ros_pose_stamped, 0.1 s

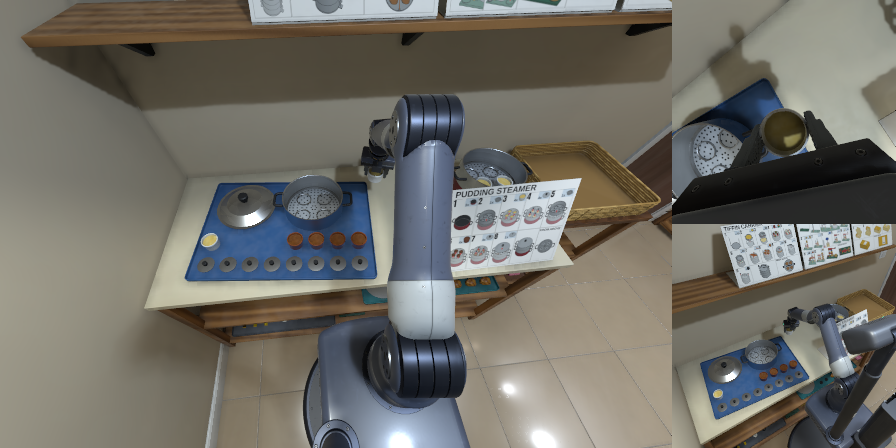R 682 -68 956, 28 -8 -96, -31 -95 -1, 58. Base. Head -6 54. Camera 14 146 1593, 58 -6 -81, -10 -99 0
pose: {position: {x: 0.6816, y: -0.0684, z: 0.9563}, orientation: {x: 0.977, y: -0.154, z: 0.146, w: 0.018}}
gripper: {position: 0.0575}
base: {forward: 0.0000, left: 0.0000, turn_left: 0.000}
head: {pan: -0.101, tilt: 0.949}

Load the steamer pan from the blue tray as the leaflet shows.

pose: {position: {x: 0.6952, y: -0.1223, z: 0.9634}, orientation: {x: 0.966, y: -0.209, z: 0.149, w: 0.030}}
gripper: {position: 0.0476}
base: {forward: 0.0000, left: -0.0002, turn_left: 0.000}
head: {pan: -0.100, tilt: 0.949}
